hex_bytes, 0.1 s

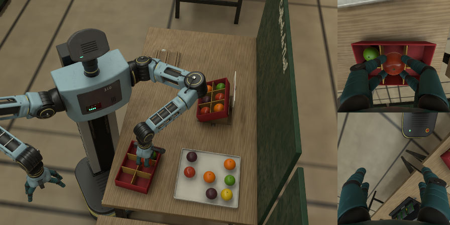R -471 1343 668, 0 100 0, 88 0 47, 112, tips 19 -66 131, 19 66 131, -19 66 131, -19 -66 131. L -89 1476 877, 0 100 0, -29 0 -96, 28, tips 19 22 130, 19 -22 131, -19 -21 130, -19 21 131. Base. Camera 1581, 1 79 62, 100 -1 0

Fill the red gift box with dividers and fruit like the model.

8008008008008008000008008008008008008008008008008008008007FF7FA845800800800E2F800800800800800800800800800800800800800800800
